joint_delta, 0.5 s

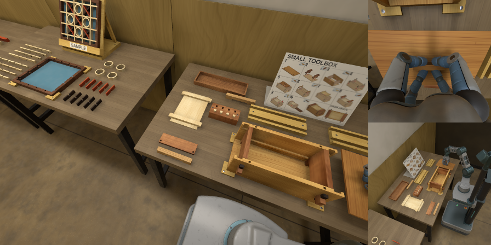R joints 85 -51 34 89 0 57 13, 437 -411 902, 0 0 -100, 68 -73 0, 21, tips 0 -20 155, 20 0 156, 0 20 156, -20 0 156. Torso joints 581. Base. Head 22 54. Camera 8 190 1544, 54 22 -81, 37 -93 0

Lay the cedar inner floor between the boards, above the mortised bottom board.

R502429367516504620399485t500521488i465500476m500466476r533500477 B500500500
